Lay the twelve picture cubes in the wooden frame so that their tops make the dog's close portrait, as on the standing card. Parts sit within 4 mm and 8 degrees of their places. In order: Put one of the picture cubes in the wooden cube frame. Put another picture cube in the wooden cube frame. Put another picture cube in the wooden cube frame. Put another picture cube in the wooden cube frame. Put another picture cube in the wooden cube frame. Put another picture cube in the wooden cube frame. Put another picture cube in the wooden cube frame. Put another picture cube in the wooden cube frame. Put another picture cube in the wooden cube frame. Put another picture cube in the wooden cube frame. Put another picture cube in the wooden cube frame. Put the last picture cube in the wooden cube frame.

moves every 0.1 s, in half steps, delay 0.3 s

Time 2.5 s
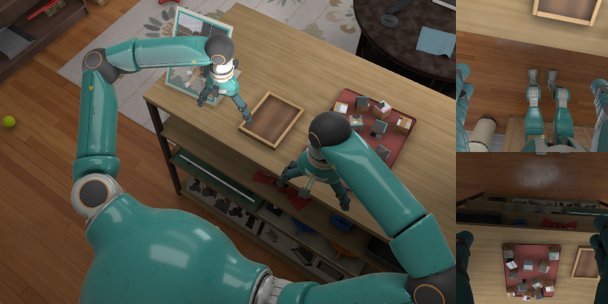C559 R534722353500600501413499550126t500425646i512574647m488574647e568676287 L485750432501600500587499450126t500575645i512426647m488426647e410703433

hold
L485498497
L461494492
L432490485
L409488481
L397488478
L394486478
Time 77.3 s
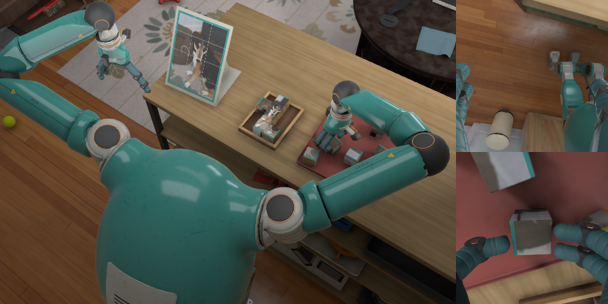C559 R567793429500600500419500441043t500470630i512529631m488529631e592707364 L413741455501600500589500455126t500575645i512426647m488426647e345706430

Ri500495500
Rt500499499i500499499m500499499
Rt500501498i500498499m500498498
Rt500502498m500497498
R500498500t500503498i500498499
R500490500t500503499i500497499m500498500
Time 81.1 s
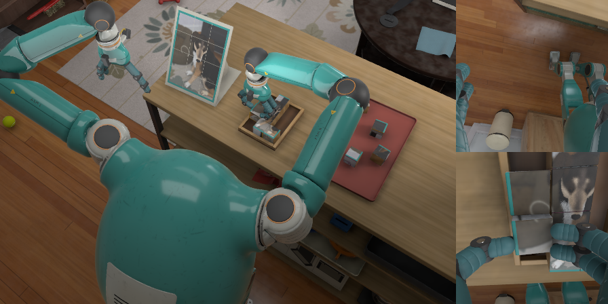C559 R510790459501600501579500439034t500475628i512526631m488526631e560712408 L413741455501600500589500455126t500575645i512426647m488426647e345705430

hold
R497496500
R497484500
R498468501
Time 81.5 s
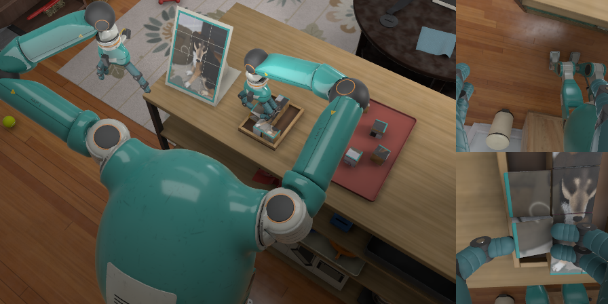C559 R510790459501600501579499439034t500475629i512526631m488526631e560712408 L413741455501600500589500455126t500575645i512426647m488426647e345705430

R500456500500500497500
R501452502500502494500
R500454503502504493500
R498472504501506492500
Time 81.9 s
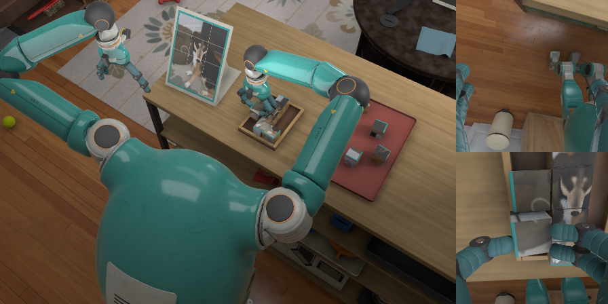C559 R509784459502600501580499439034t500474630i512525631m488525631e560709408 L413741455501600500589500455126t500575645i512426647m488426647e345705430

R500492503501506492500
R498500501500502494500
hold
R500500500
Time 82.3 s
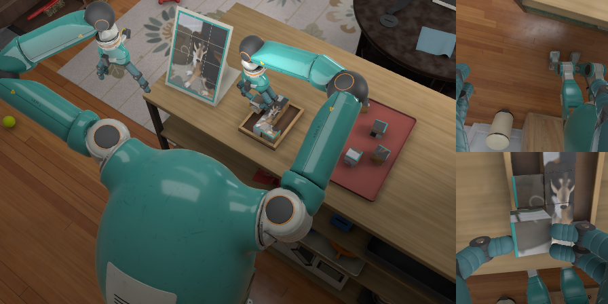C559 R509778460507600501577495436034t500474630i512525631m488525631e557705408 L413741455501600500589500455126t500575645i512426647m488426647e345705430

hold
R500502500499500498500
R494512500492498494500
R489520499484498490500
R492526499486498493500
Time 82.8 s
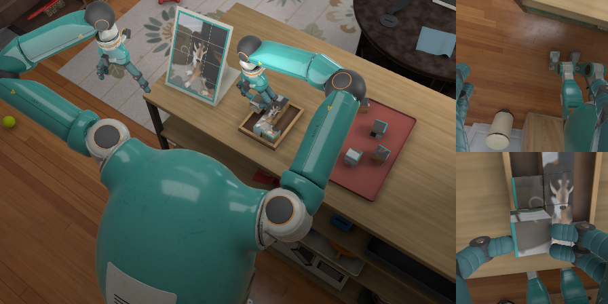C559 R509778460509600501577494436034t500474630i512525631m488525631e556705408 L413741455501600500589500455126t500575645i512426647m488426647e345705430

R500528500495498497500
R507530499
R510532496
R507530499
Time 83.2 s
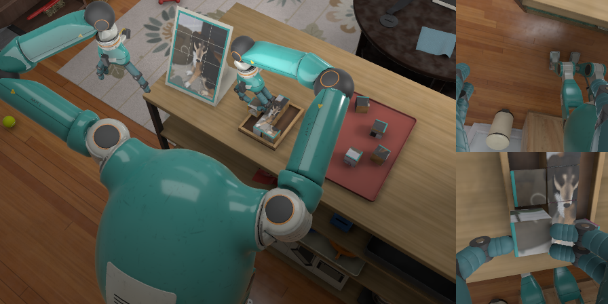C559 R508783460514599492577485439034t500474630i512525631m488525631e551708412 L412741455501600500589500455126t500575645i512426647m488426647e345705430

R503526500
R500520500
R497518500
hold
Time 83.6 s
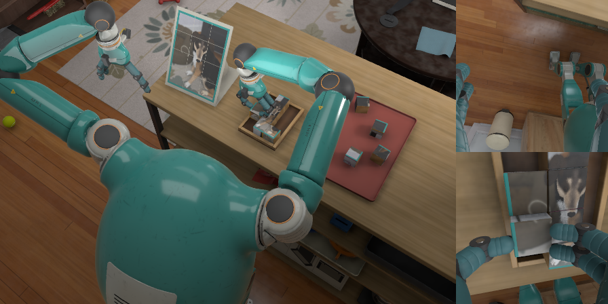C559 R510789459514599493578485439034t500474629i512525631m488525631e552712412 L413741455501600500589500455126t500575645i512426647m488426647e345705430

hold
hold
R497498500t500504500
R497486500
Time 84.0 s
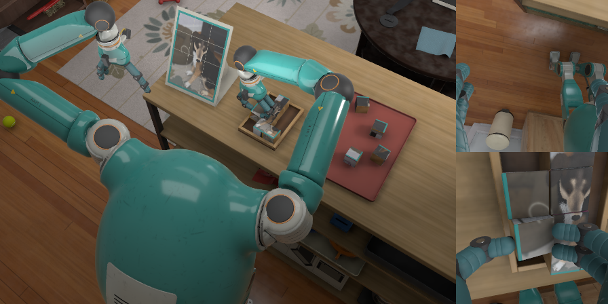C559 R510791459514599493578485439035t500475628i512527631m488527631e552712413 L413741455501600500589500455126t500575645i512426647m488426647e345705430

R497472500
R498458501e498472494
R500454500497504497500t500507497e490470495
R502456499496506495500
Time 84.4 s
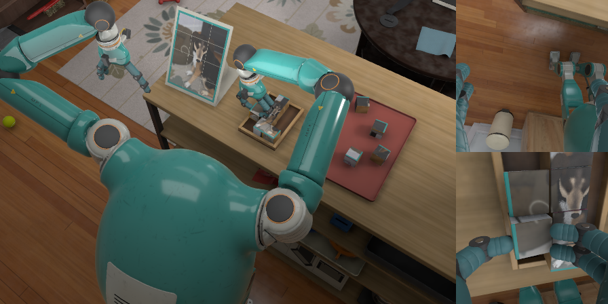C559 R509788459514599493578485439035t500473631i512525631m488525631e552711412 L413741455501600500589500455126t500575645i512426647m488426647e345705430

R499474498496506495500
R500494500496506495500
hold
hold
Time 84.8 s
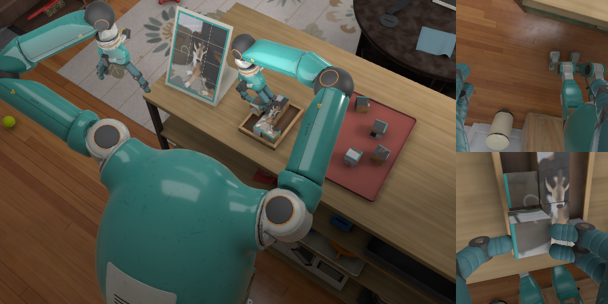C559 R509779459516598490575482437035t500473631i512525631m488525631e550706412 L413741455501600500589500455126t500575645i512426647m488426647e345705430

hold
hold
R496506501497494497500
R493512504496490495500
R493518504497492497500
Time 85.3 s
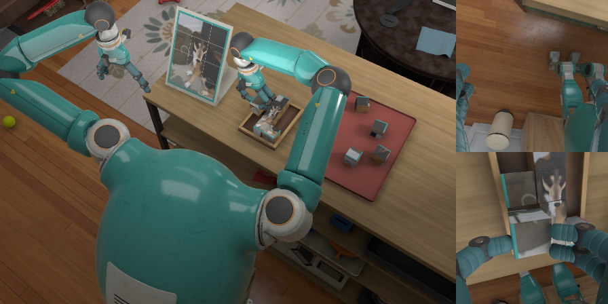C559 R509780459517598489574480436035t500473631i512525631m488525631e549706412 L413741455501600500589500455126t500575645i512426647m488426647e345705430

R498520501
R504518502
R505516503
R506514500
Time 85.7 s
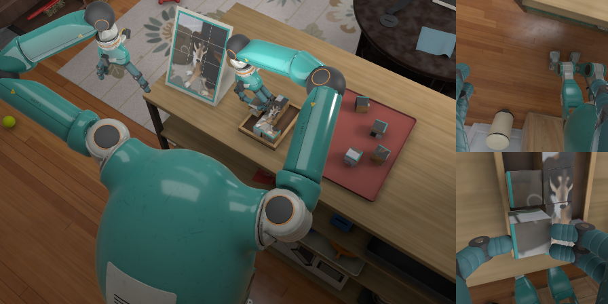C559 R508783460519597488577477440035t500473631i512525631m488525631e546708414 L413741455501600500589500455126t500575645i512426647m488426647e345705430

R506514498
R506514498
R502514499
R500508500
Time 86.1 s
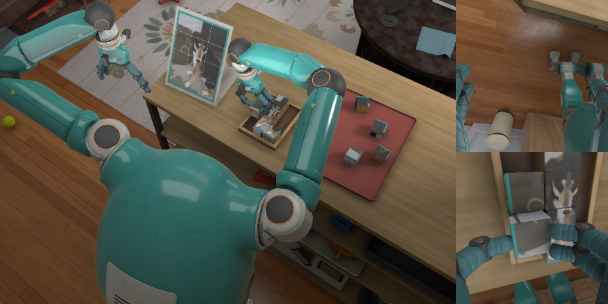C559 R510786460519597488577477440035t500473631i512525631m488525631e547710414 L413741455501600500589500455126t500575645i512426647m488426647e345705430

hold
hold
hold
R502502499
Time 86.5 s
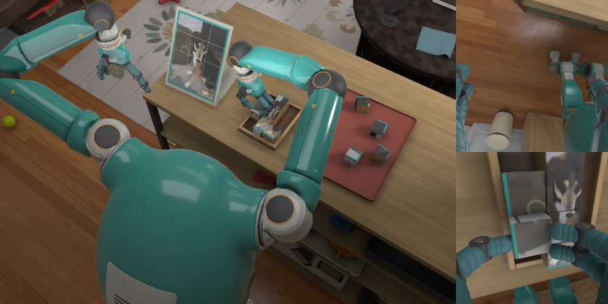C559 R510788460519597488577477440035t500473631i512525631m488525631e547711414 L413741455501600500589500455126t500575645i512426647m488426647e345705430

R502504499
R502508499
R502510499
R500512500
R500512500t500508496m500495499
R500510500
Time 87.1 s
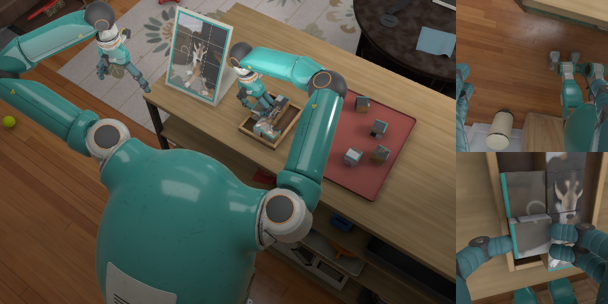C559 R510790459519597488577477440035t500473631i512524631m488525631e548712414 L413741455501600500589500455126t500575645i512426647m488426647e345705430

hold
R498502501
hold
R500500500
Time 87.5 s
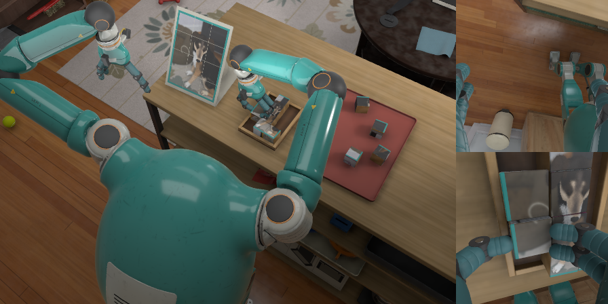C559 R510792459520597488577477440035t500473631i512525631m488525631e548713415 L413741455501600500589500455126t500575645i512426647m488426647e345705430

Rt500506497i500495498m500496499
Rt500502499i500498499m500499499
Rt500499500i500501500m500501500
Rt500498500i500502500m500502500
Rt500496500i500504500m500504500
hold
Rm500504500
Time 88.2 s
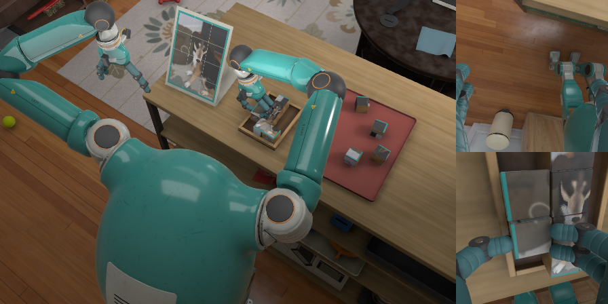C559 R510792459519597488577477440036t500473630i512525631m488525631e548713415 L413741455501600500589500455126t500575645i512426647m488426647e345705430

Rm500502500
hold
Rt500501500
R500498500t500501500
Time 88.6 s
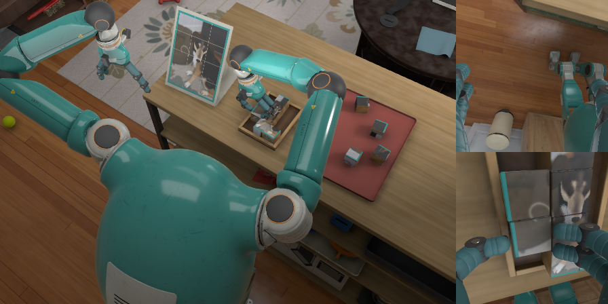C559 R510792459519597488577477440043t500469630i512529631m488530631e548713415 L413741455501600500589500455126t500575645i512426647m488426647e345705430

R500486500t500501499
R503474500m500499500
R525472502500496503500
R554476504500490506500
R583484507501486507500
R604490510501482510500
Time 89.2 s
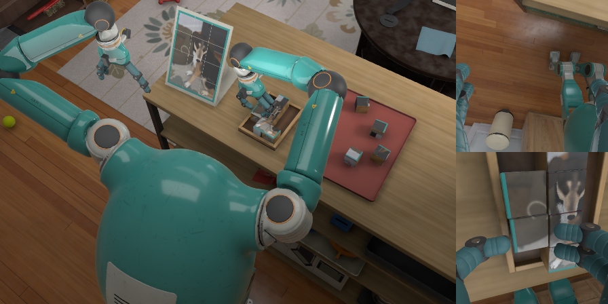C559 R511788459519597488577477440042t500470630i512529631m488529631e550711413 L413741455501600500589500455126t500575645i512426647m488426647e345705430

R611492509501480510500e568500457
R611492509502480509500e558496457
R610492511502482509500
R611496512502482509500
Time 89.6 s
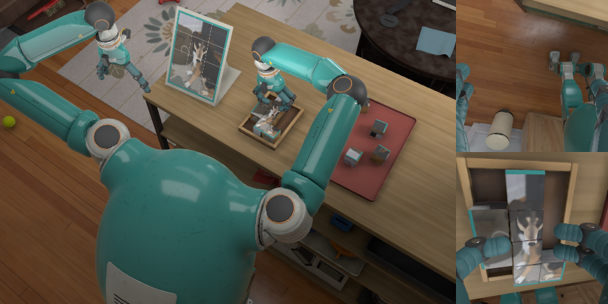C559 R531785461514599491585483450042t500470629i512529631m488529631e564710405 L413741455501600500589500455126t500575645i512426647m488426647e345705430

R611502512502480509500
R610502511504480507500
R610504511504480507500
R611508512504480507500
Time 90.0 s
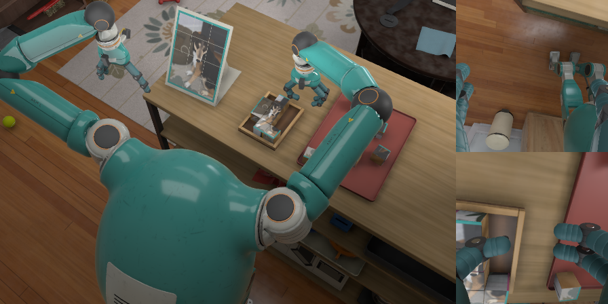C559 R555784463509599494592490462042t500470629i512529631m488529631e575712396 L413741455501600500589500455126t500575645i512426647m488426647e345705430

R611512512504480507500
R607514511504482507500
R584514509504484505500
R558512506504488502500
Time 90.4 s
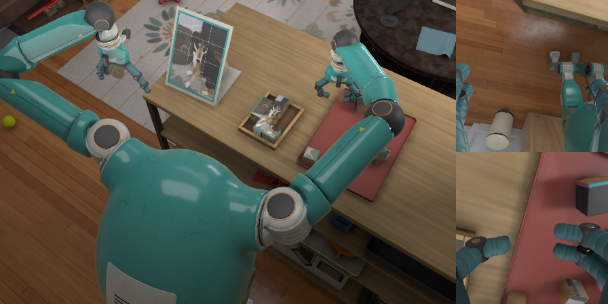C559 R580785465503600497597496476042t500470629i512529631m488529631e579718393 L413741455501600500589500455126t500575645i512426647m488426647e345705430

R528506505
R508502503
hold
R500500500500500500500
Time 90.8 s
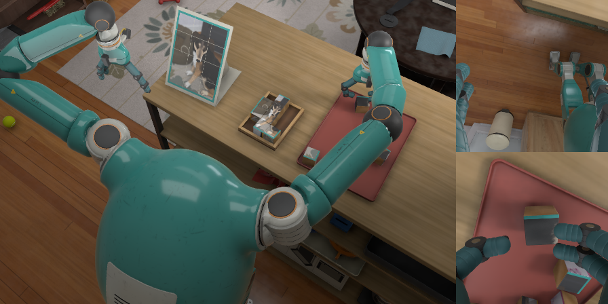C559 R597788466500600500599500486042t500470629i512529631m488529631e579722394 L413741455501600500589500455126t500575645i512426647m488426647e345705430

hold
hold
R500502494500502500500
R501506492
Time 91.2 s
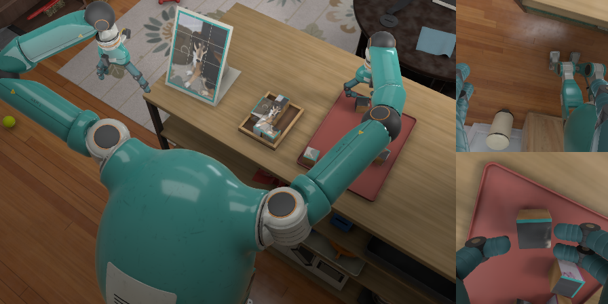C559 R597788466500600500599500486042t500470629i512529631m488529631e578722394 L413741455501600500589500455126t500575645i512426647m488426647e345705430

R502514493500502500500
R500522497
R499520498
R498514501
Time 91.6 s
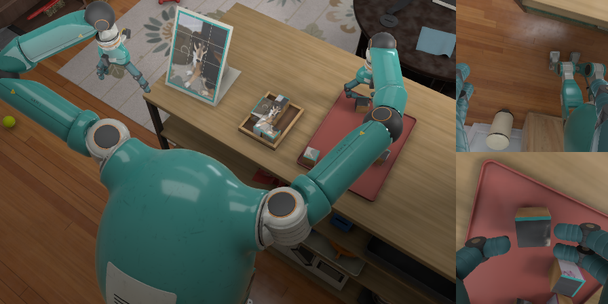C559 R597789465500600500599500485042t500470629i512529631m488529631e580723393 L413741455501600500589500455126t500575645i512426647m488426647e345705430

R498508501
hold
hold
hold
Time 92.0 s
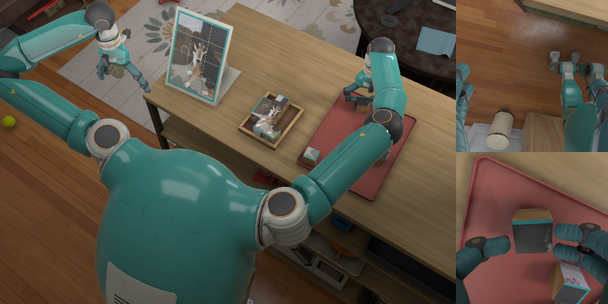C559 R597793465500600500599500485042t500470629i512529631m488529631e580724393 L413741455501600500589500455126t500575645i512426647m488426647e345705430

Rt500505500i500495500m500495500
hold
Ri500495500m500495500
Rt500499500i500499500m500499500
Rt500501499i500498499m500498499
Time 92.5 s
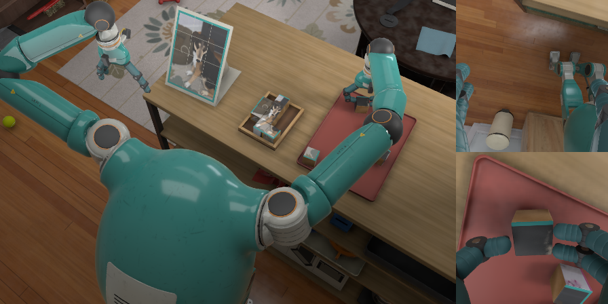C559 R597793465500600500599500485036t500473630i512526631m488526631e580724393 L413741455501600500589500455126t500575645i512426647m488426647e345705430

Rm500497498
R500496500t500503499i500497499
R500488500m500497499
R486480496500512500500t500503499i500497499
R462474490500532500500t500504499i500497499m500497500
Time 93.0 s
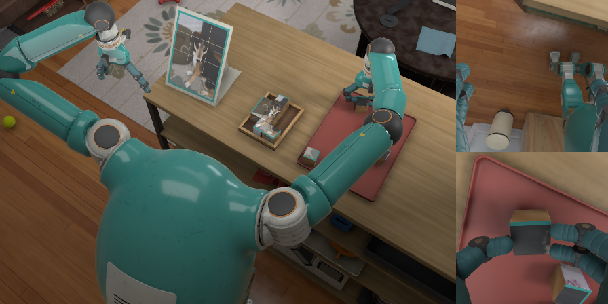C559 R597793465500600500599500485034t500473629i512524630m488524630e580724393 L413741455501600500589500455126t500575645i512426647m488426647e345705430

R439472481499552498500t500505498i500496499e512458477
R418472476499568498500m500496499e510454475
R404472472500580500500t500506497i500495498m500495498
R401474472500586500500t500507497i500494498
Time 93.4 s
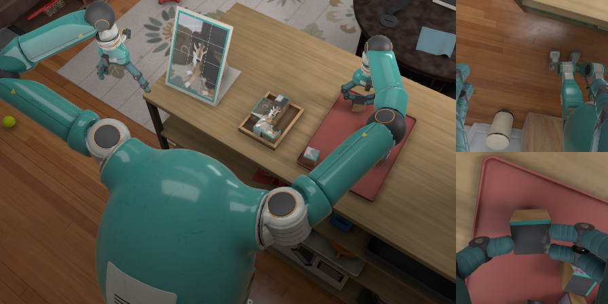C559 R591788464500600500595500469034t500473630i512524630m488524631e582719390 L413741455501600500589500455126t500575645i512426647m488426647e345705430

R399476471500588500500
R396480471498590501500
R393482471498590501500
R393488471500590500500e479468513
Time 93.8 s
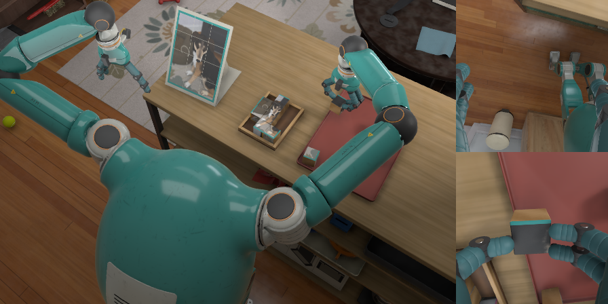C559 R570782458501600500561500420033t500474630i512524631m488524631e583710386 L413741455501600500589500455126t500575645i512426647m488426647e345706430

R396492471500592500500e473466518
R396496471500592500500e468472525
R403500473500586500500e468476525
R425502480500566500500e471482522
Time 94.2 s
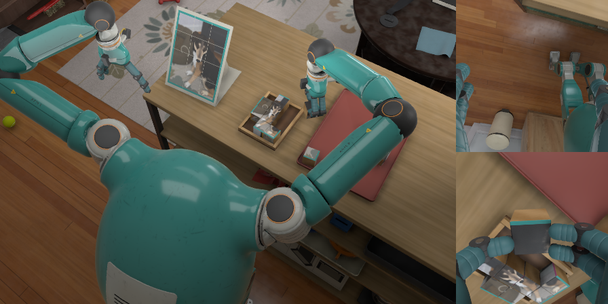C559 R547779452501600500497500400033t500474630i512524631m488524631e578703388 L413741455501600500589500455126t500575645i512426647m488426647e345706430

R451502487500544500500e479488516
R478502493498522501500e488492508
R493500498e497498503
hold
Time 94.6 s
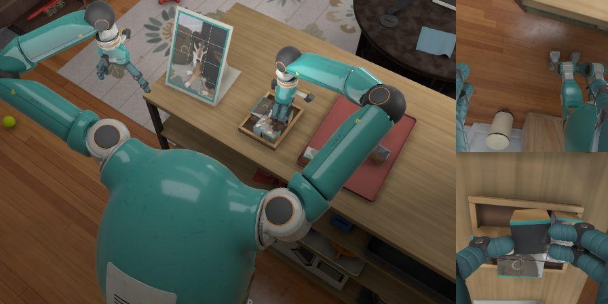C559 R526779447501600500442501419033t500474630i512524631m488524631e572699393 L413741455500600500589500455126t500575645i512426647m488426647e345706430

hold
R504504502498500501500
R505508503497500503500
R505516503
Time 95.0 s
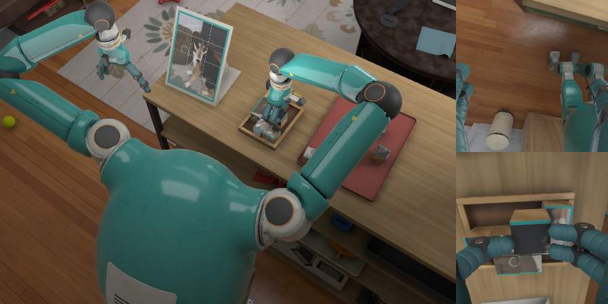C559 R525779447500600500440500420033t500474630i512524631m488524631e572699393 L413741455501600500589500455126t500575645i512426647m488426647e345706430

R501524502
R496530501
R492540499498500501500m500496501
R493544498
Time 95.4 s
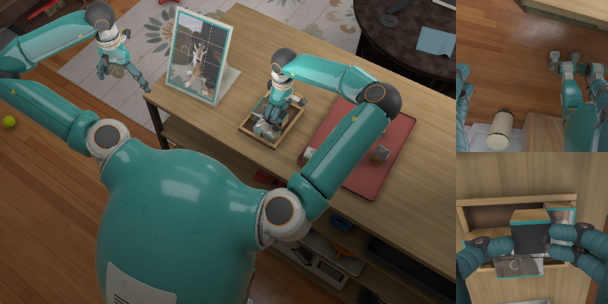C559 R526781448499600498440498420034t500473630i512524630m488524630e572701394 L413741455501600500589500455126t500575645i512426647m488426647e345705430

R495534497
R498528494i500497500m500497500
R498526494i500497501m500495499
hold
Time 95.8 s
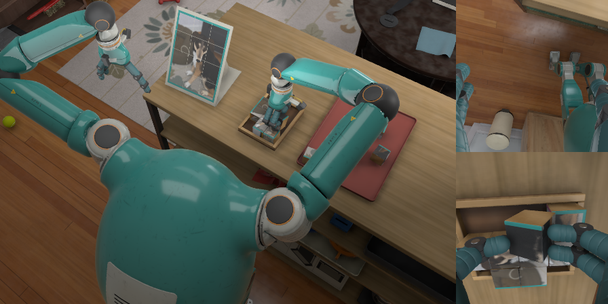C559 R526787449498600498440497420038t500468632i512522628m488523630e572704396 L413741455500600500589500455126t500575645i512426647m488426647e345705430

R499522493t500511496i500497501m500495500
hold
hold
R498512494
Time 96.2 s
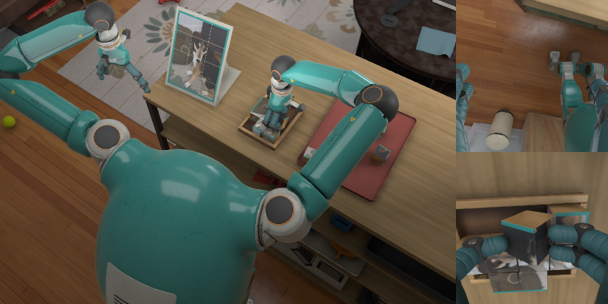C559 R526788448498600499440498420040t500467631i512523628m488524629e572704396 L413741455501600500589500455126t500575645i512426647m488426647e345705430

R498500494
R499484496
R499466496
R496458495500498497500
R499464498500498494500i500494498m500494498
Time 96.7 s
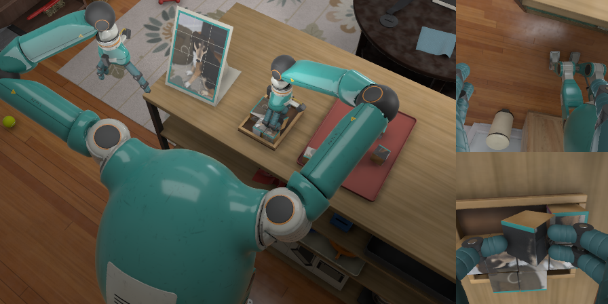C559 R526787448498600498440497420038t500468631i512523630m488524631e572704395 L413741455501600500589500455126t500575645i512426647m488426647e345706430

R500484500500500494500
R497502500500500494500
R499508498
hold
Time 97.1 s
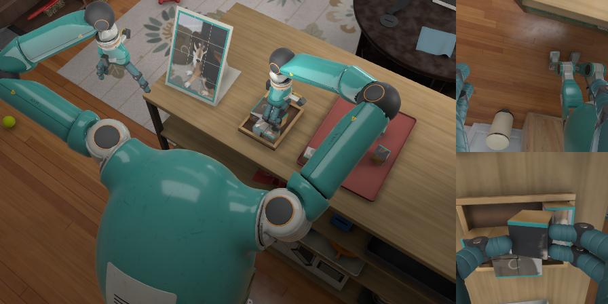C559 R525780448501600498440499420035t500471631i512523630m488523631e571700394 L413741455501600500589500455126t500575645i512426647m488426647e345706430

hold
hold
R501508502504492499500t500508497i500493497m500494497
R501516502507484499500e503500497
R500522500506488500500
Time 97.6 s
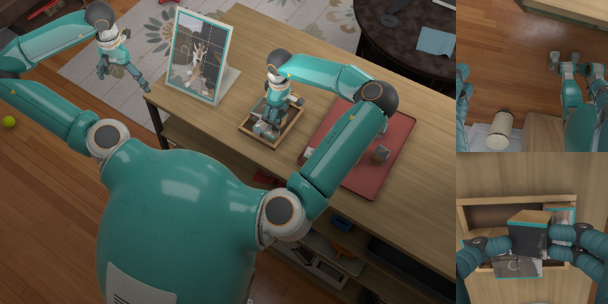C559 R525781447503600498440500420035t500471631i512523630m488523631e571700395 L413741455501600500589500455126t500575645i512426647m488426647e345706430

R500526500
R497532500
R492538499
R492540499t500511495i500497500m500497500
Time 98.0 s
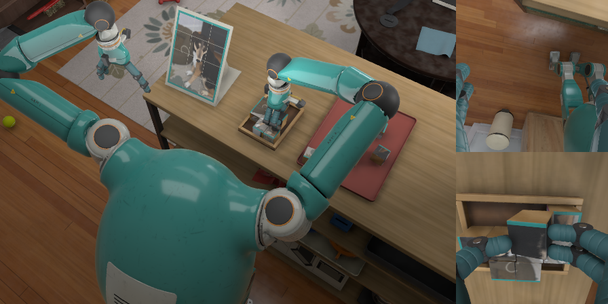C559 R526784448503600502447503416035t500471631i512522630m488523630e571701395 L413741455501600500589500455126t500575645i512426647m488426647e345705430

R493538498
R495524497t500515494i500499503m500498502
R496516498
hold
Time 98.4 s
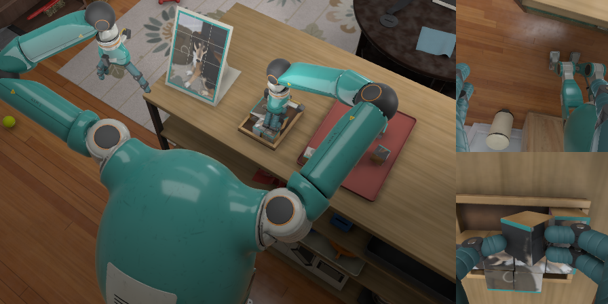C559 R525788448503600503446504416038t500465632i512520625m488521626e571703396 L413741454501600500589500455126t500575645i512426647m488426647e345705430

R495516497499498498500
hold
hold
R495506497
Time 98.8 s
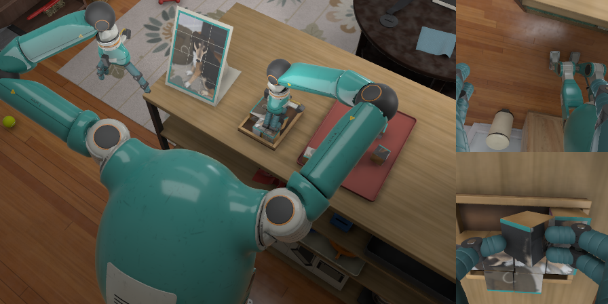C559 R525788448503600503447504416038t500465633i512520626m488521626e571703396 L413741455501600500589500455126t500575645i512426647m488426647e345705430

R495494497
R495478497
R495464497i500495499m500495499
R499456496
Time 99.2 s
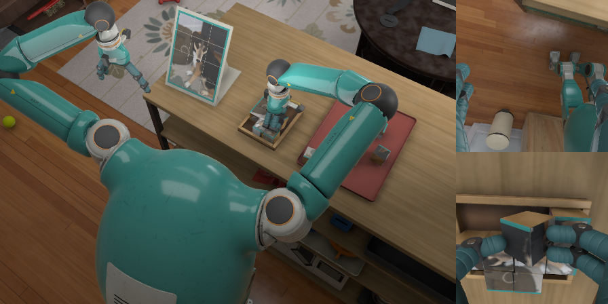C559 R525788448503600502447504416039t500466633i512522628m488522628e571703396 L413741455500600500589500455126t500575645i512426647m488426647e345705430

R505456496502500499500t500508497m500493498
R506474495
R503492495
Re496490498
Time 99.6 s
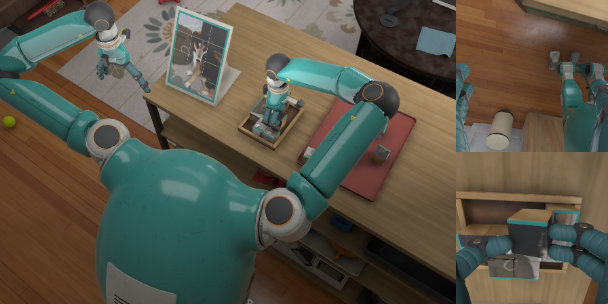C559 R525780447503600503447504415035t500472631i512523630m488523630e572699393 L412741455501600500589500455126t500575645i512426647m488426647e345705430

Ri500493497m500493497
hold
hold
R495502504505502496500
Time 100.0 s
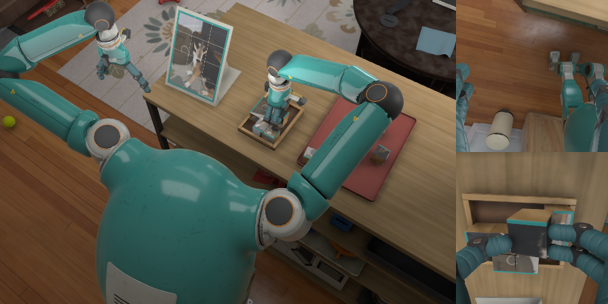C559 R526778447504600503447504415035t500471631i512523630m488523630e571697393 L413741455501600500589500455126t500575645i512426647m488426647e345705430

R489506509512504492500
R482508513515504490500
R478508517518506487500
R476510518521506487500
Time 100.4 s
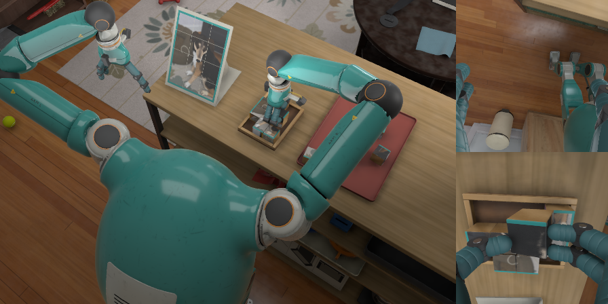C559 R525778447506600505446508416035t500471631i512523630m488523630e570696393 L413741455501600500589500455126t500575645i512426647m488426647e345705430

R476510518521506487500
R481508514515506490500
R487506509510504494500
R494508505
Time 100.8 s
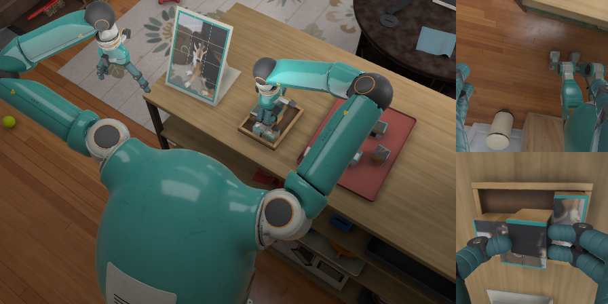C559 R520780452517596520444526421034t500471631i512523630m488523630e564694398 L413741455501600500589500455126t500575645i512426647m488426647e345705430

R498510501
R500510500
R500506500
hold
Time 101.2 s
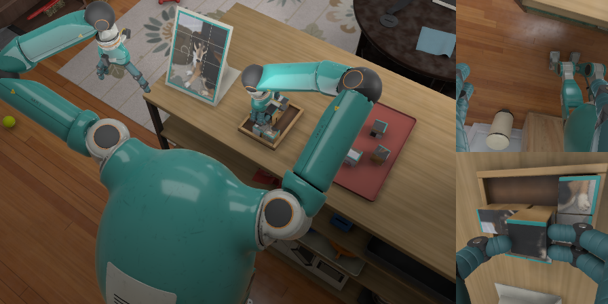C559 R518782453520595524443532424034t500471631i512523630m488523630e561694400 L413741455501600500589500455126t500575645i512426647m488426647e345705430

hold
Rt500504499i500497498m500496498
Rt500501500i500499500m500499500
Rt500498500i500502500m500502500
Rt500497499i500503500m500503500
